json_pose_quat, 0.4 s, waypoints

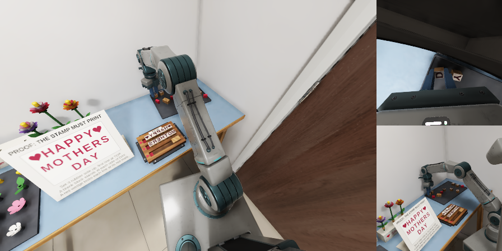R 673 148 30, 0 1 -100, 64 -77 -1, 23. Camera -4 129 531, 59 -18 -79, -28 -96 0
{"arm": {"position": [0.673, 0.148, 0.030], "rotation": [0.005, -0.940, -0.341, -0.002], "gripper": 0.023}}

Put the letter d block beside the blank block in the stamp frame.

{"arm": {"position": [0.665, 0.147, 0.070], "rotation": [0.003, -0.942, -0.337, 0.001], "gripper": 0.000}}
